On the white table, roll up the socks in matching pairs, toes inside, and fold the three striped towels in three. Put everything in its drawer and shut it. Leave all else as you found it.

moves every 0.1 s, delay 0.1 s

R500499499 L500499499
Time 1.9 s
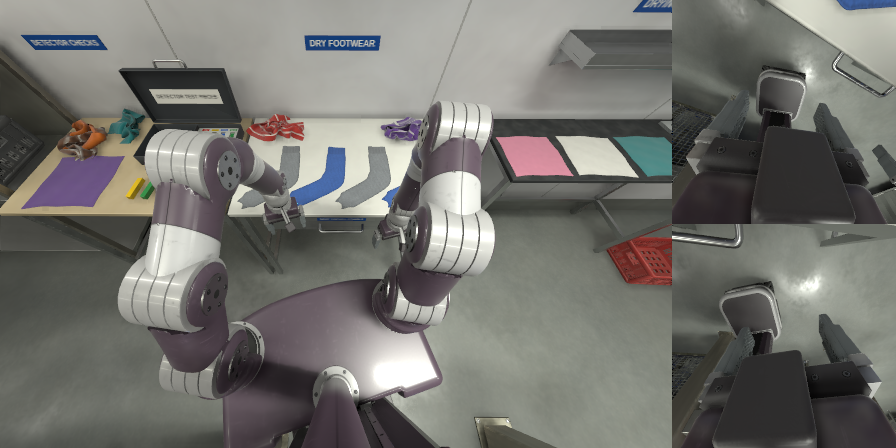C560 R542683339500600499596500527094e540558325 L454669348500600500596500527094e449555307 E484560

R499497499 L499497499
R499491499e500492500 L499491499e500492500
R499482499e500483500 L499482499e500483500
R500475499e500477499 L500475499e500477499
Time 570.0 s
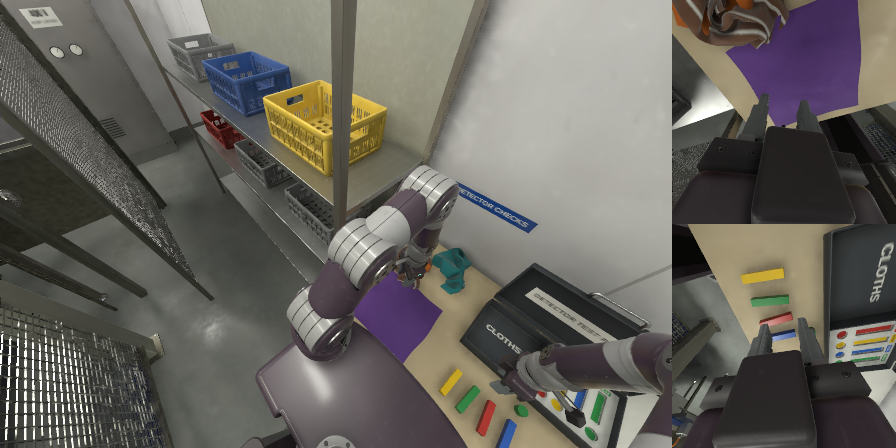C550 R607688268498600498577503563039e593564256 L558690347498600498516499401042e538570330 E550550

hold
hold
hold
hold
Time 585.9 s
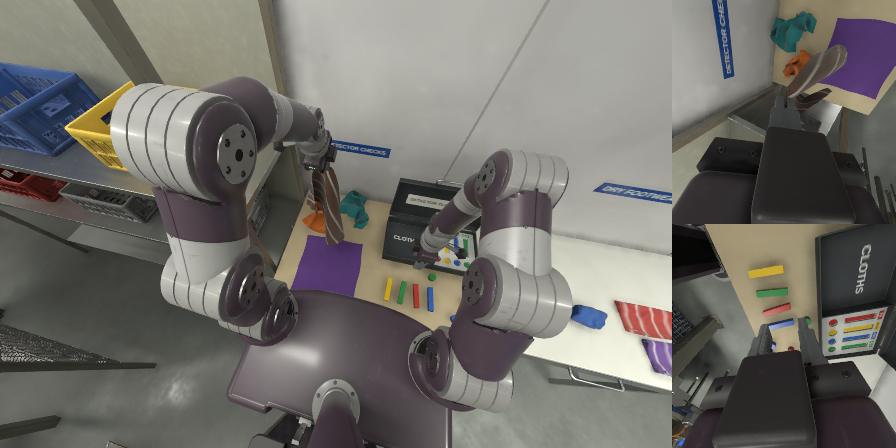C558 R567686329500600497527503596039e562562310 L487619379512589544476545414002e463534296 E515558

hold
hold
hold
hold
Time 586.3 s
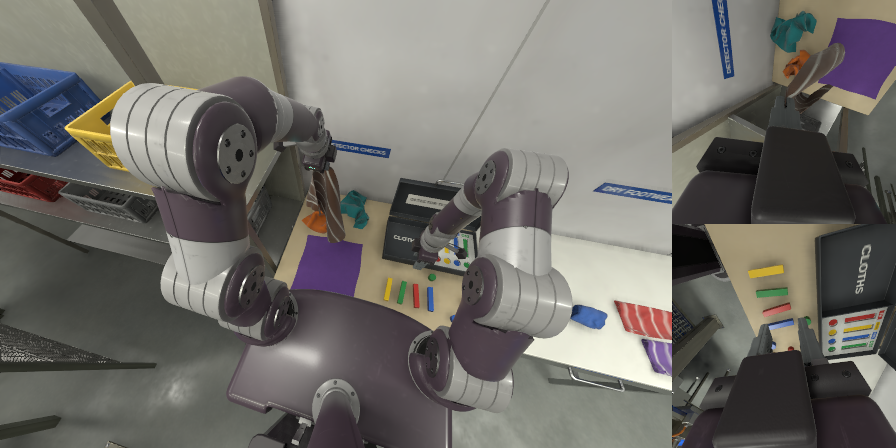C558 R567686329500600497527503596039e562562310 L487619379512589544476545414002e463534296 E515558

hold
hold
hold
hold
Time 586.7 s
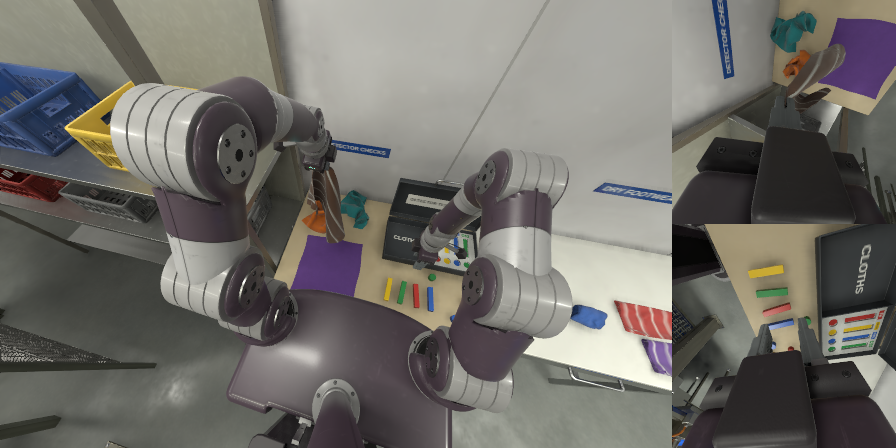C558 R567686329500600497527503596039e562562310 L487619379512589544476545414002e463534296 E515558

hold
hold
hold
hold
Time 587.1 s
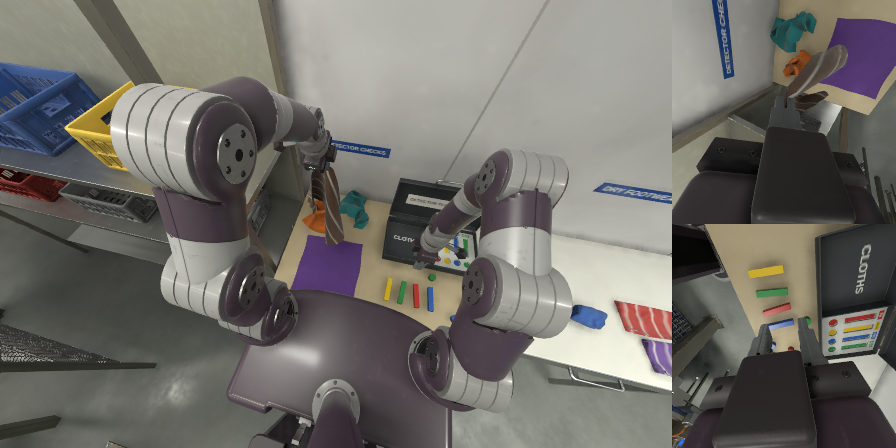C558 R567686329500600497527503596039e562562310 L487619379512589544476545414002e463534296 E515558

hold
hold
hold
hold
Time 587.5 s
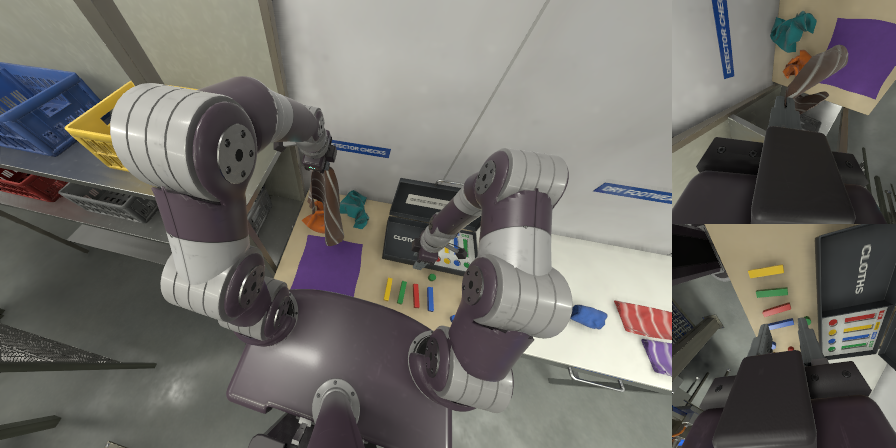C558 R567686329500600497527503596039e562562310 L487619379512589544476545414002e463534296 E515558

L500498498499495498500
L501498498499490495500
L501498498499487494500
L501498497499487494500
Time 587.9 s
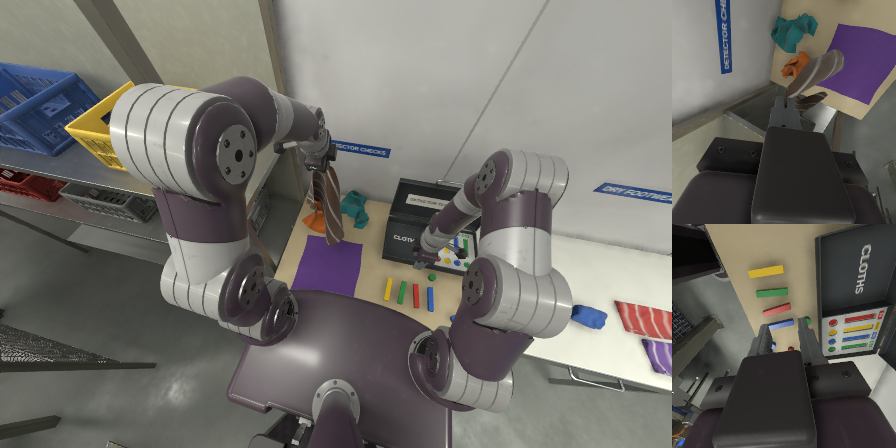C558 R567686329500600497527503596039e562562310 L487618379512589544489545411002e463534295 E515558

L501498497498487494500
L500498497498488493500
L500498498498488493500
L500498498499487494500
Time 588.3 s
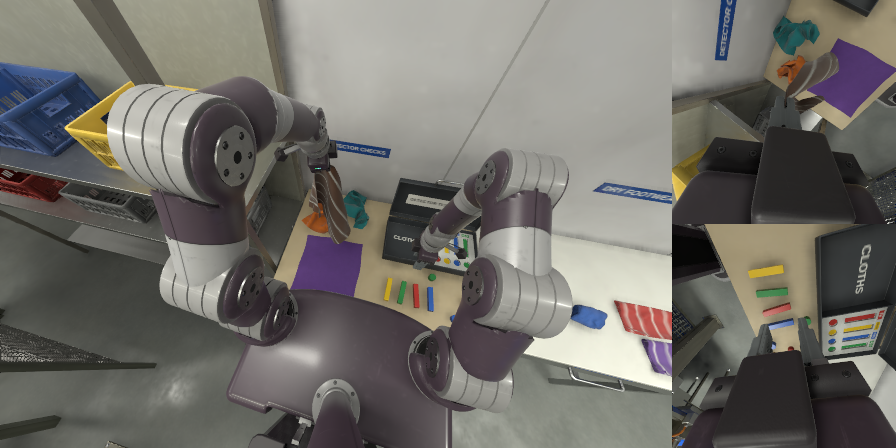C558 R567686329500600497527503596039e562562310 L488618378513589544510543410002e462533295 E515558

L501499498499487494500
L501499497498487494500
L501498497498487494500
L501498498498487494500
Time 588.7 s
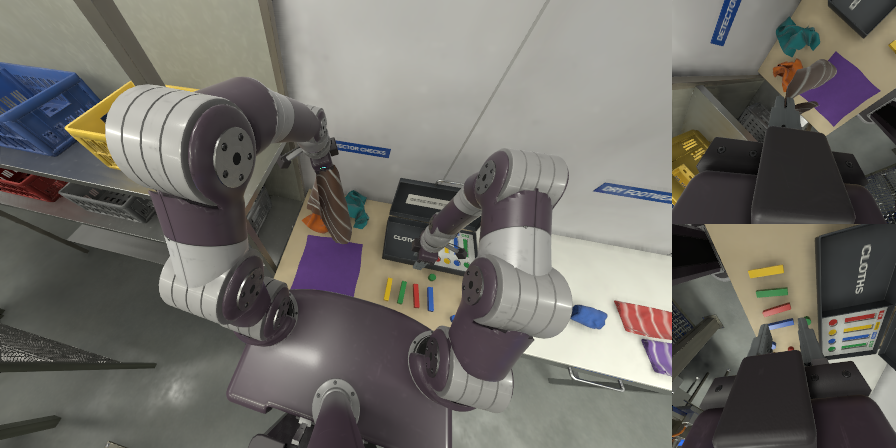C558 R567686329500600497527503596039e562562310 L488618377512589544530539413002e463533294 E515558

L500498498499488494500
L500498497499488494500
L500498497498487494500
L501498497498487493500
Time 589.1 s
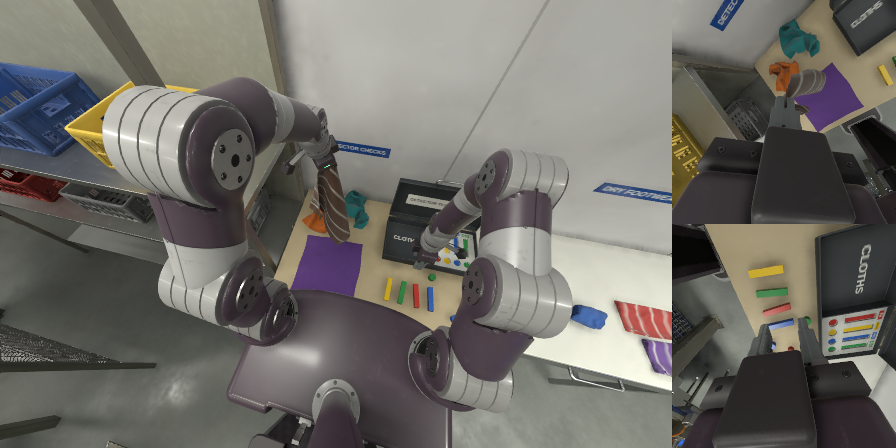C558 R567686329500600497527503596039e562562310 L488617377512589544549533419002e462533294 E515558

L501498498499488493500
L501499498499488494500
L501498498498487494500
L501498497498487494500
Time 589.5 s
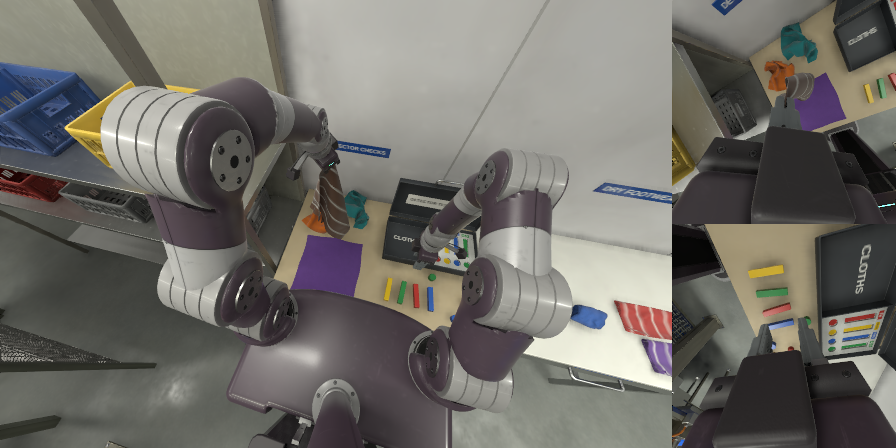C558 R567686329500600497527503596039e562562310 L489617377512589544566526429002e462533293 E515558

L500498497498487494500
L500498497499488494500
L501498498499488494500
L501498497498487494500
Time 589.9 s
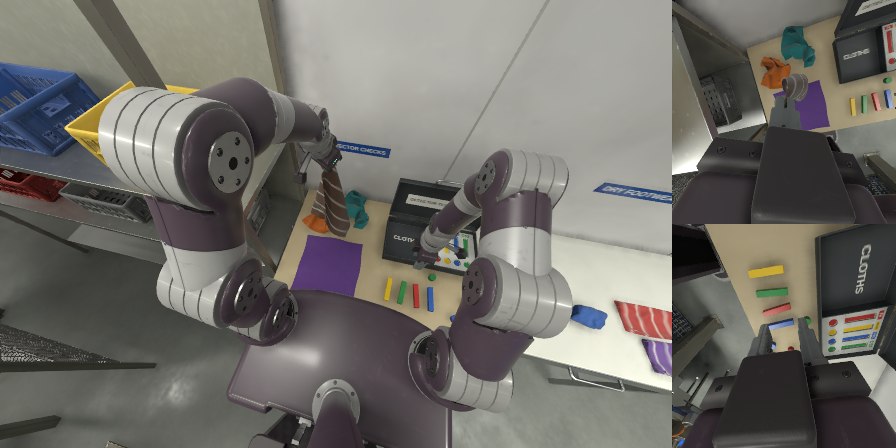C558 R567686329500600497527503596039e562562310 L489616376512589544580518442002e462533293 E515558

L500498498498487493500
L500498498499487493500
L500499498499488494500
L501499497498488494500
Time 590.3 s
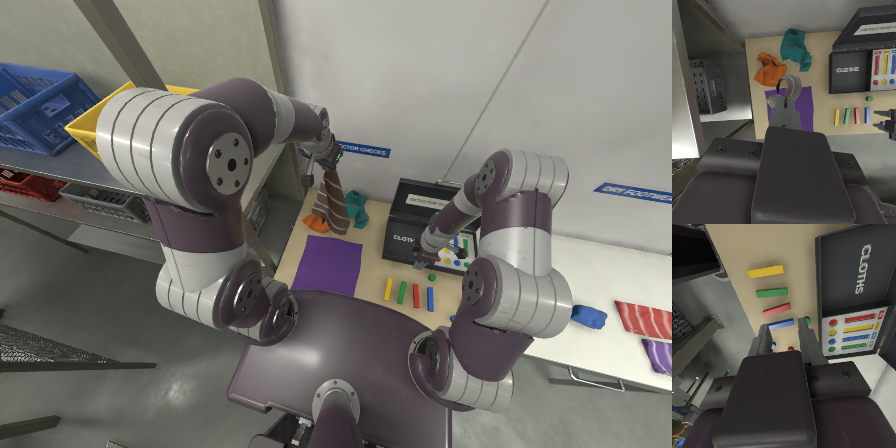C558 R567686329500600497527503596039e562562310 L489616376512589544590508458002e462533292 E515558

L501498497498487494500
L501498497499488494500
L500499498499493496500
hold
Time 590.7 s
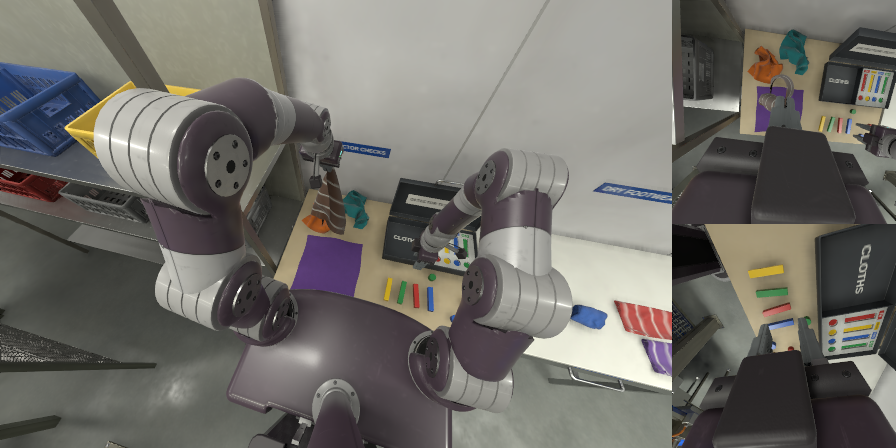C558 R567686329500600497527503596039e562562310 L490616375512589544596500473002e462533292 E515558

L500499499500499500500
hold
hold
hold
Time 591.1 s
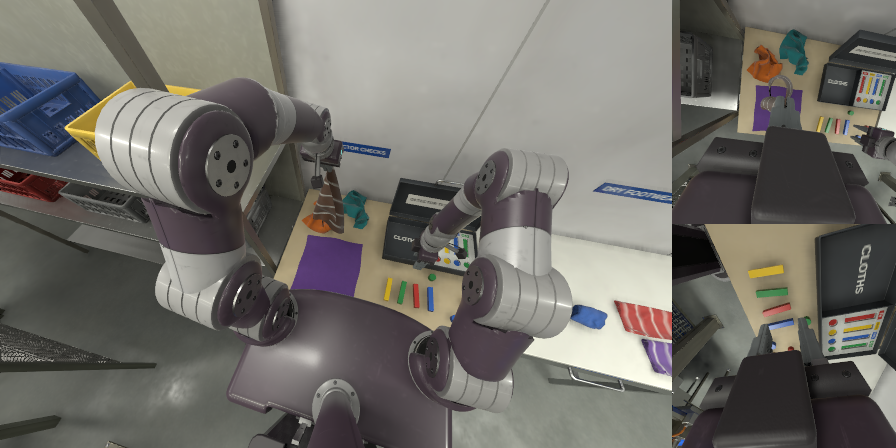C558 R567686329500600497527503596039e562562310 L490616375512589544596500473002e462533292 E515558

hold
E488502
E466505
E444507
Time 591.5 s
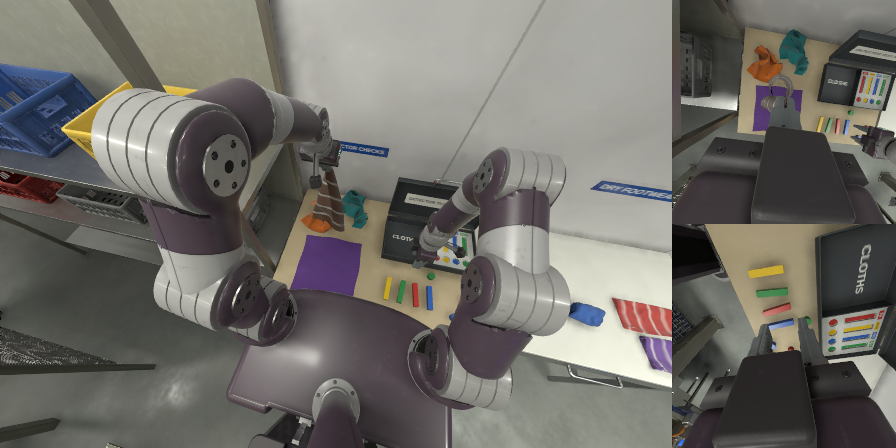C558 R563686332500600497523503597039e559562313 L484616375510589544597500478002e460533291 E513558

E439508
E455506
hold
hold
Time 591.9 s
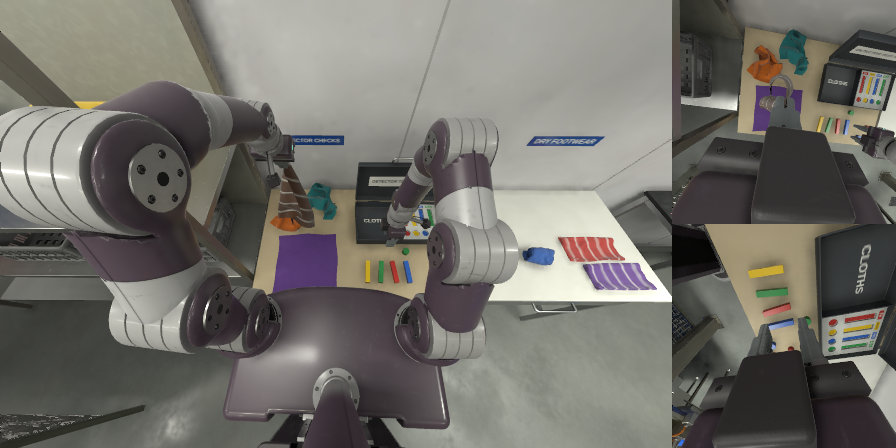C560 R542686345500600497502503600039e542562325 L455615370501589545600500498002e449532283 E501560

hold
hold
hold
hold
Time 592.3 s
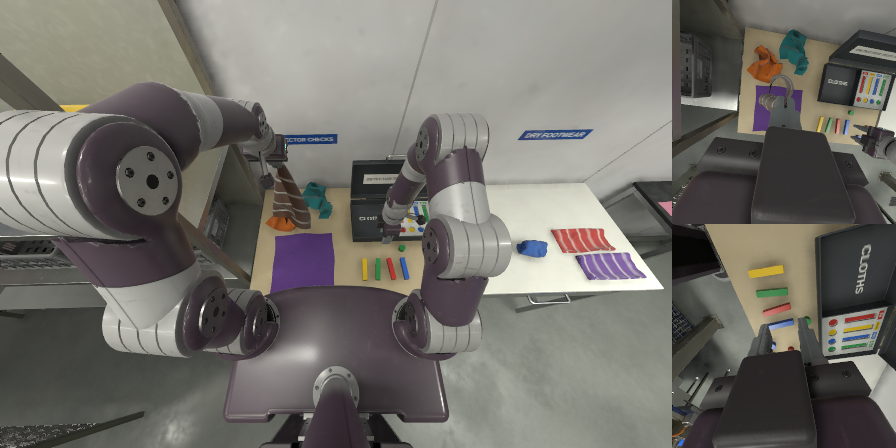C560 R541686345500600497501503600039e541562325 L454615370500589545600500499002e449532282 E500560

hold
hold
hold
B496500500
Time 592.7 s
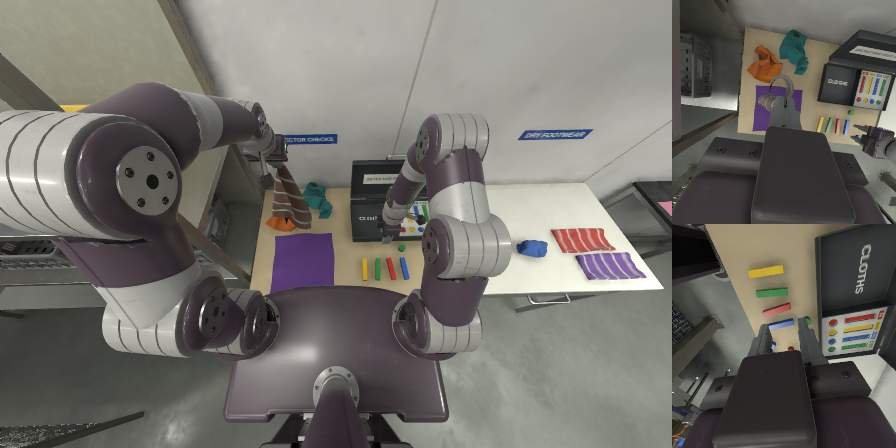C560 R541686345500600497501503600039e541562325 L454615370500589545600500499002e449532282 E500560

B485500500
B470500500
B456500500
B446500500
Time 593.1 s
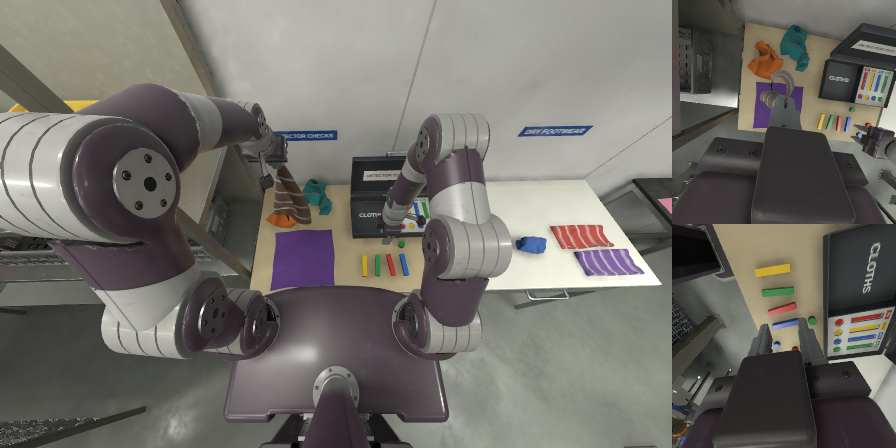C560 R541686343500600496501504600039e541561321 L454616367500589545600500499002e449532277 E500560

B442500500
B444500500
B452500500
B464500500
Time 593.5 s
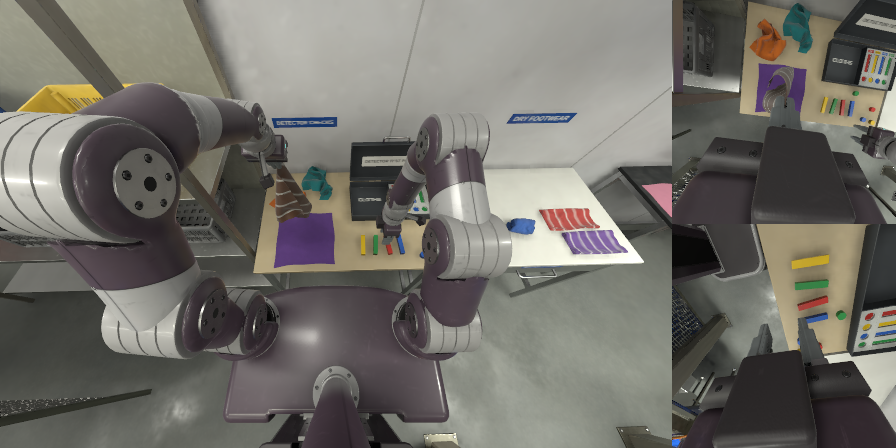C559 R541685347500600498501502600039e541562329 L454615371500589546600500499002e449532286 E500560

B480500500
B493499500
B500496500
B501490500
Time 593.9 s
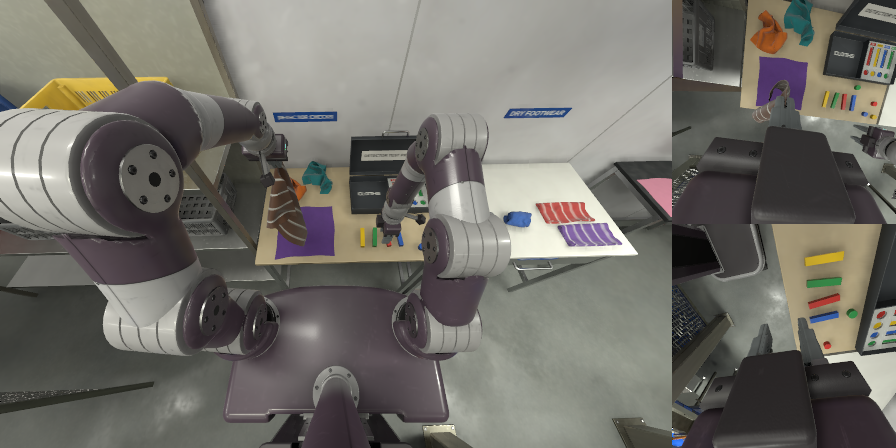C560 R541686346501600497501503600039e541562326 L454616370500589545600500499002e450533283 E500560

B501485500
B500480500
B500475500
B500470501
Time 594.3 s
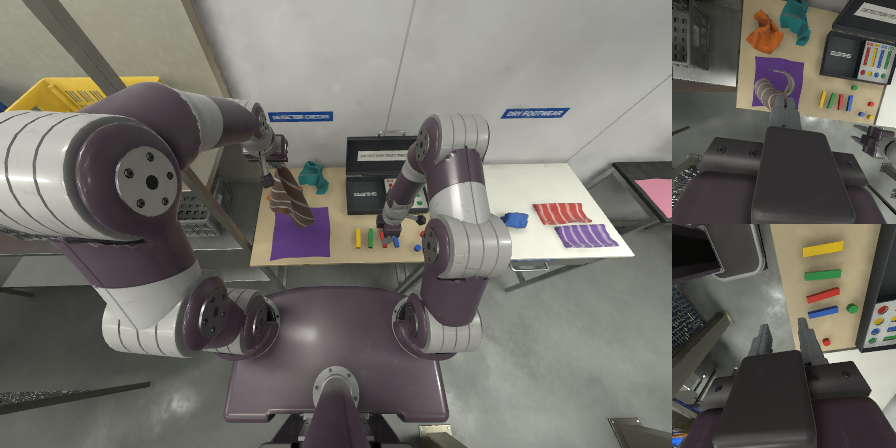C560 R541685345501600497501503600039e542562325 L454615369500589545600500499002e450532282 E500560

B500465501
B500460500
B500456500
B500452500
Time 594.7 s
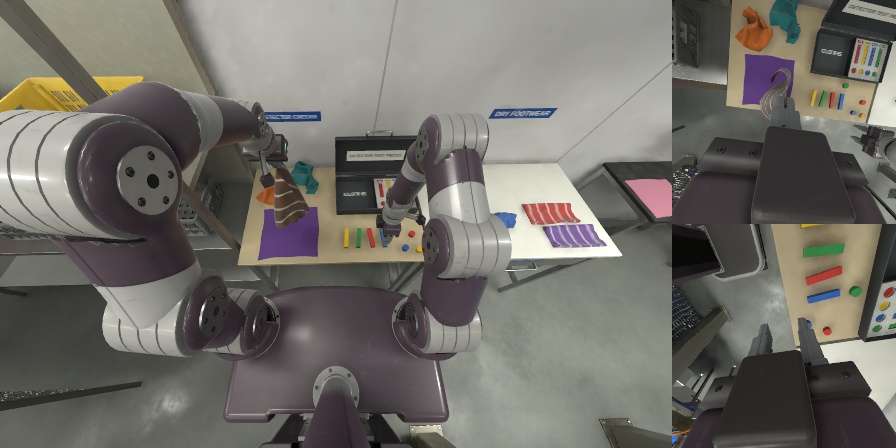C560 R541686345501600497501503600039e542562325 L454616370500589545600500499002e450532282 E500560

L502498497 B500448500
B500445500
B500441501
B500438501
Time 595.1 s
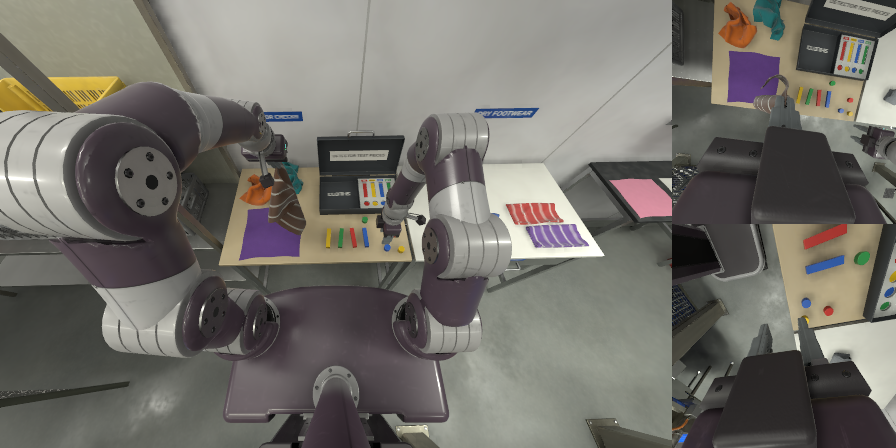C560 R541685345501600497501503600039e541562326 L454615370500589545600500499002e449532282 E500560

B500435501
B500433500
B500430500
B500428500
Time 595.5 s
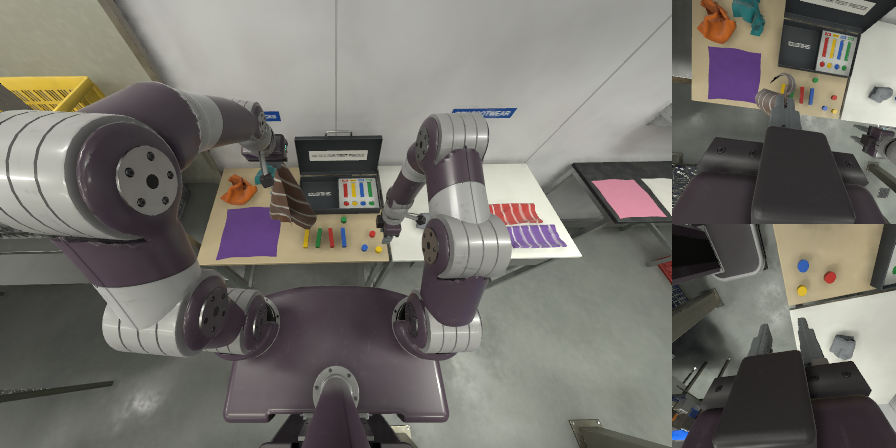C560 R541686345501600497501503600039e541562325 L454615370500589545600500499002e449532282 E500560

B500427501
B500426501
R500499499 B500426501
B500425500
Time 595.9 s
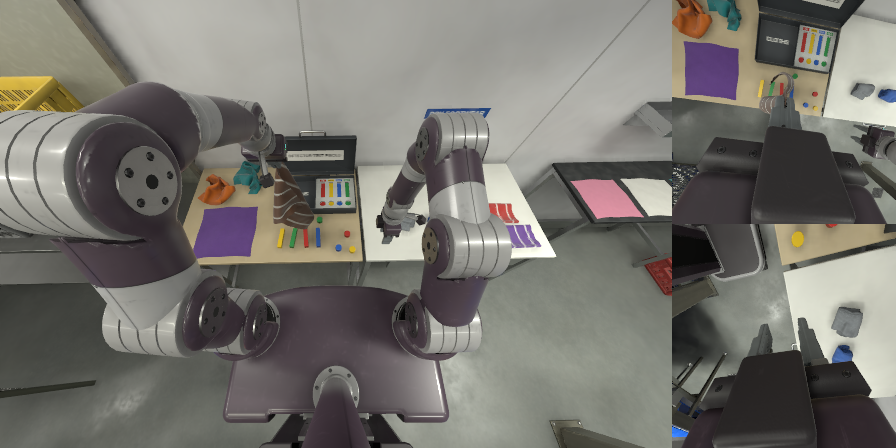C560 R541686345500600497501503600039e541562325 L454615370500589545600500499002e449532282 E500560

B500425500
B500425500
B500426501
B500427501
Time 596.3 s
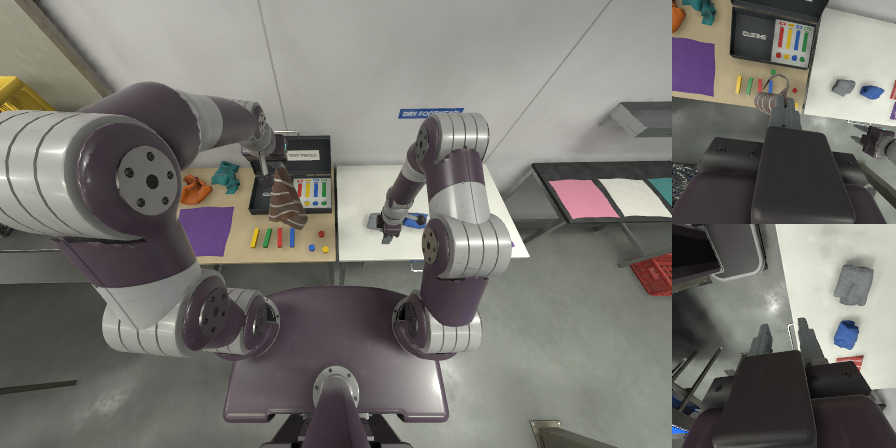C560 R541686345500600497501503600039e541562325 L454615370500589545600500499002e449532282 E500560

B500429501
B500431500
B500433500
B500435500
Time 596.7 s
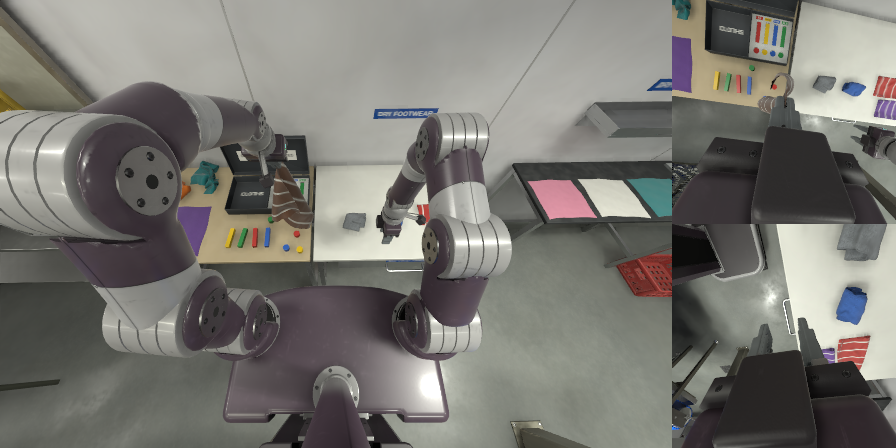C560 R540686345500600497501503600039e540562325 L454615370500589545600500499002e448532282 E500560

B500438501
B500441501
B500444500
B500448500
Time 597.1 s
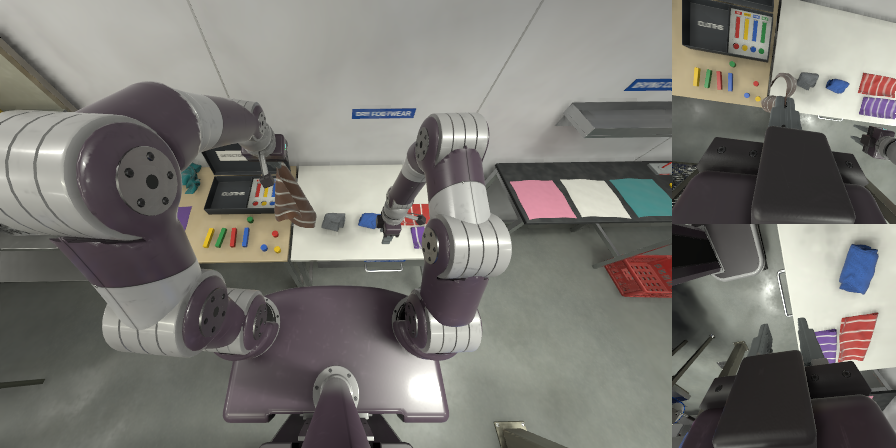C560 R540686345500600497501503600039e540562325 L454615370500589545600500499002e448532282 E500560

B500452500
B500456500
B500461500
B500466501
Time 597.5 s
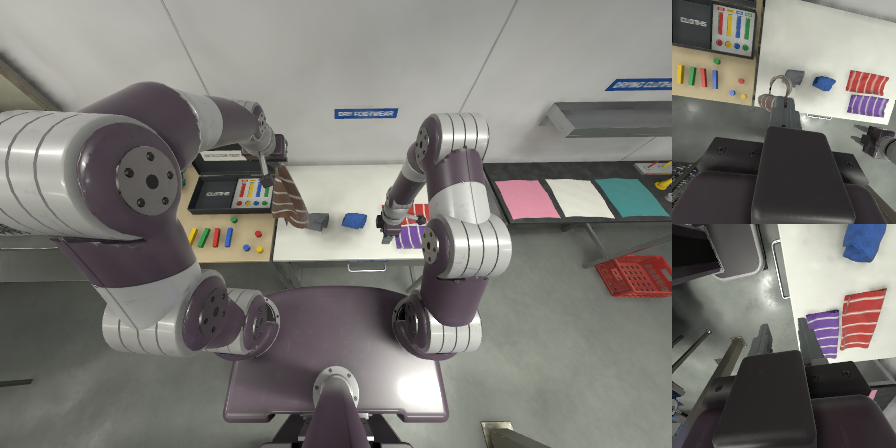C560 R540686345500600497501503600039e540562325 L454615370500589545600500499002e448532282 E500560

B500470501
B500475500
B500480500
B500485500
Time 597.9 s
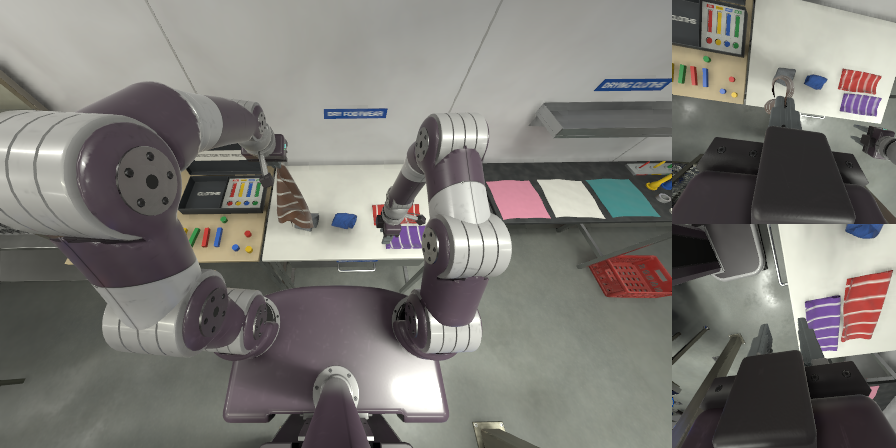C560 R540686345500600497501503600039e540562325 L453615370500589545600500499002e448532282 E500560

B500490500
hold
B504499500
B512500500
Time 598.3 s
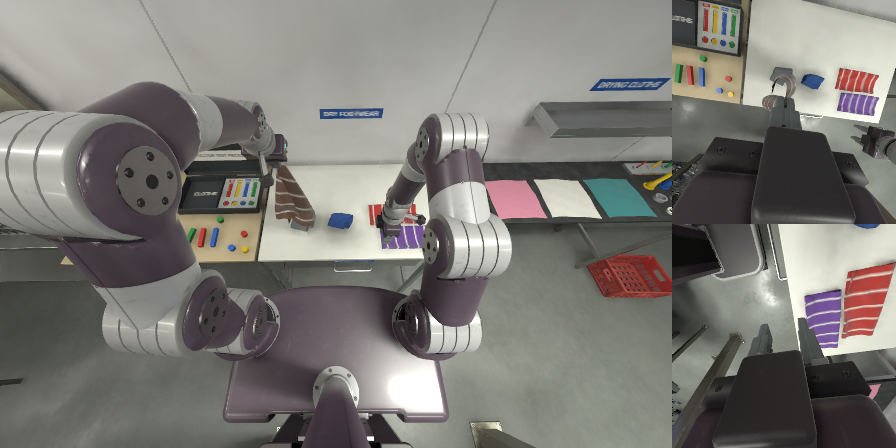C560 R540685345500600497501503600039e540562326 L453615370500589545600500499002e448532283 E500560

B522500500
B532500500
B541500500
B549500500
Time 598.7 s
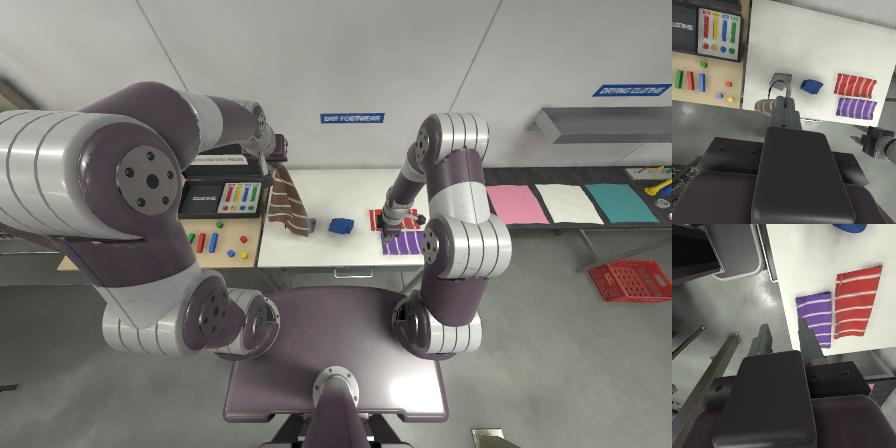C559 R541685346500600497501503600039e541562327 L454615370500589546600500499002e449532284 E500560

B555500500
B559500501
B561500501
B561500500
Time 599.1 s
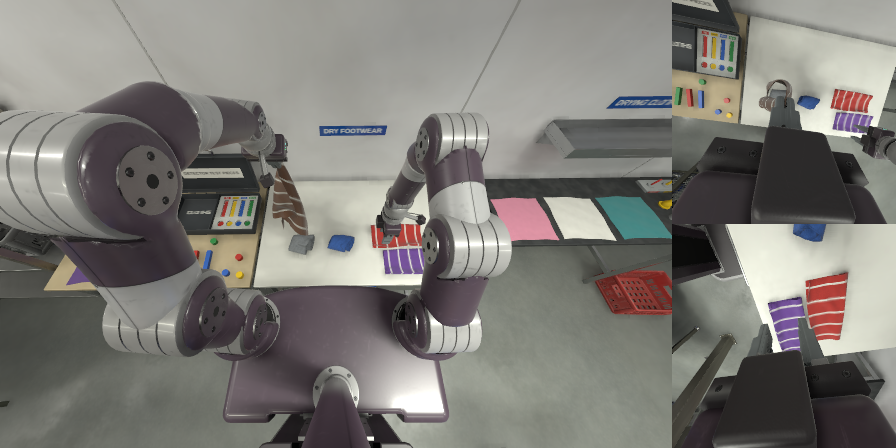C560 R541686345500600497501503600039e541562325 L454615370500589545600500499002e449532282 E500560

B560500500
B557500500
B552500500
B546500500
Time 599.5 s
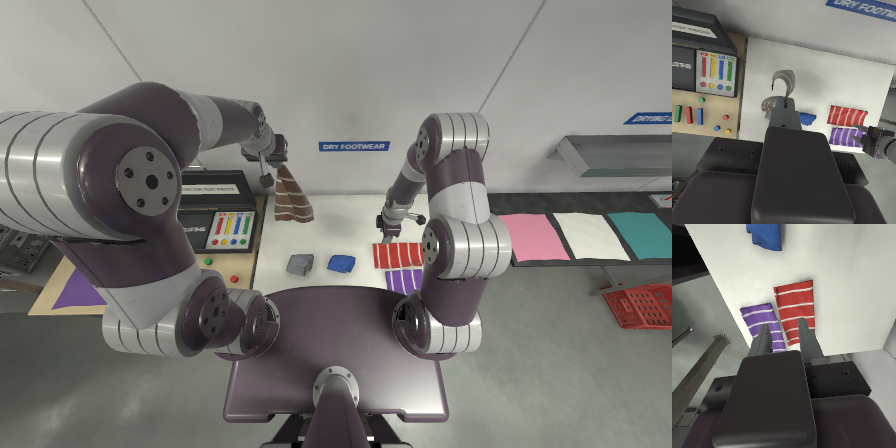C560 R541686345500600497501503600039e541562324 L454616369500589545600500499002e449532281 E500560

B538500500
B529500500
B518500500
B508500500
